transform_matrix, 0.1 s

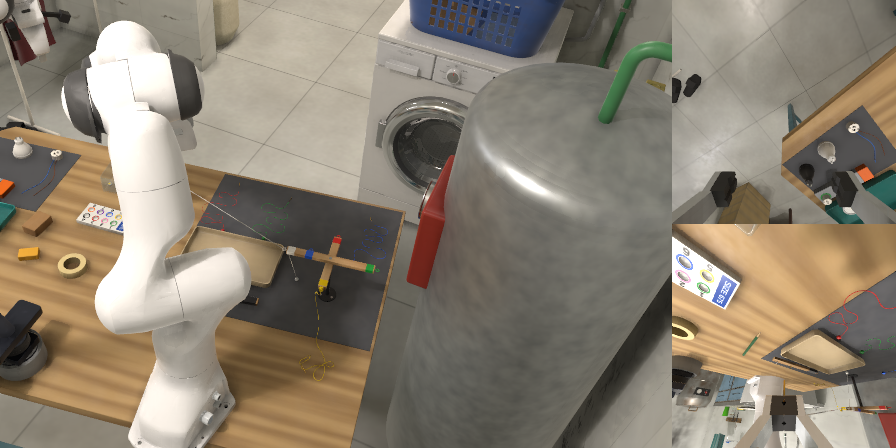R 481 -68 158, -41 -33 -85, 68 -73 -5, 0. L 722 419 227, 6 -2 -100, -62 -79 -2, 80. Camera -525 -775 1218, 68 17 -72, 32 -95 7
right matrix: 0.602 0.684 -0.412 0.481 0.600 -0.728 -0.331 -0.068 -0.527 -0.048 -0.849 0.158; gripper: 0.000
left matrix: 0.785 -0.616 0.058 0.722 -0.616 -0.787 -0.021 0.419 0.059 -0.019 -0.998 0.227; gripper: 0.080

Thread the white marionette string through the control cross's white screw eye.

right matrix: 0.597 0.690 -0.409 0.487 0.605 -0.722 -0.335 -0.041 -0.527 -0.048 -0.849 0.160
left matrix: 0.785 -0.617 0.058 0.722 -0.617 -0.787 -0.022 0.419 0.059 -0.018 -0.998 0.227
